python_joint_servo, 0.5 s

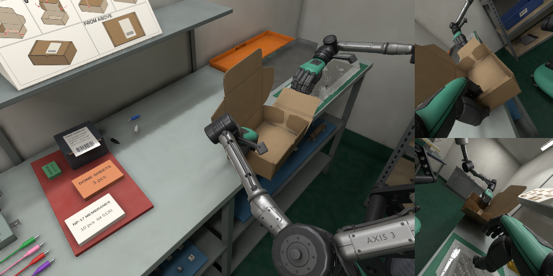R joints 36 59 -34 60 132 -86 -103, 461 -367 849, 7 46 -88, 14 87 47, 55, tips 14 12 124, 21 82 125, 4 82 126, -12 83 122, -28 84 109. L joints 49 28 -48 83 81 -75 -60, 494 48 840, 1 -4 -100, 6 100 -4, 5, tips 15 -37 123, 20 -56 125, 4 -58 125, -12 -59 121, -29 -57 109. Torso joints 270. Base. Camera 242 603 1470, 43 -61 -67, -83 -55 -3
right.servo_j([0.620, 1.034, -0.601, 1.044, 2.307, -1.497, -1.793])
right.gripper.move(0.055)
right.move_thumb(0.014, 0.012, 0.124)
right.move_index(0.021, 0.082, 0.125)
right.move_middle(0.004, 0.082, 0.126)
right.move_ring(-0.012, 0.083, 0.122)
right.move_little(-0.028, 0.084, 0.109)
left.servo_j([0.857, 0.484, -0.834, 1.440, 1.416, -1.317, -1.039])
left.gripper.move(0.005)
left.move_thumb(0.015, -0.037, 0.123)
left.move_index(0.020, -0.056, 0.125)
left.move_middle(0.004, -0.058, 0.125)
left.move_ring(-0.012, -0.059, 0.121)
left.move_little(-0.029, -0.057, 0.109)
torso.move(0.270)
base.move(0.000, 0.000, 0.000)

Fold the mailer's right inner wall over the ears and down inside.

right.servo_j([0.580, 0.986, -0.566, 1.072, 2.368, -1.488, -1.787])
right.move_thumb(0.015, 0.012, 0.124)
right.move_middle(0.004, 0.081, 0.125)
right.move_ring(-0.012, 0.082, 0.122)
left.servo_j([0.855, 0.482, -0.838, 1.427, 1.411, -1.314, -1.044])
left.gripper.move(0.000)
left.move_thumb(0.014, -0.048, 0.119)
left.move_index(0.020, -0.047, 0.121)
left.move_middle(0.004, -0.056, 0.125)
left.move_little(-0.029, -0.054, 0.109)
